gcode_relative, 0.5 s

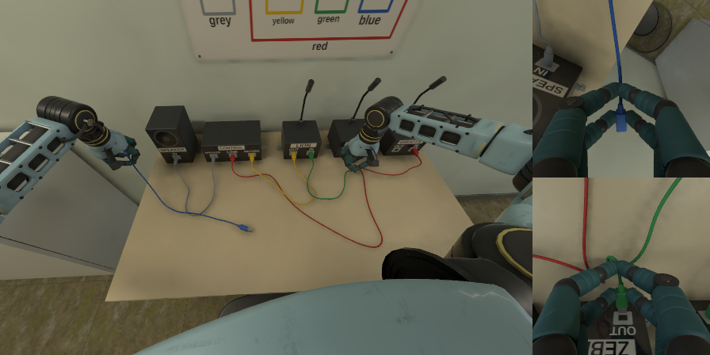R 443 -434 45, 4 -2 -100, 26 97 0, 0, tips 19 -9 129, 19 1 130, -19 12 130, -19 -12 130. L 634 276 112, 32 3 -95, -26 96 -6, 0, tips 18 2 130, 19 -7 131, -19 -11 130, -19 11 131. Base. Head -17 55. Camera 123 -22 580, 54 -17 -82, -29 -96 0

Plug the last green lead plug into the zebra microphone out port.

T1 G91 G1 X0.8 Y-0.2 Z-0.6 A0.1 B-0.2 C-0.3 S0.2
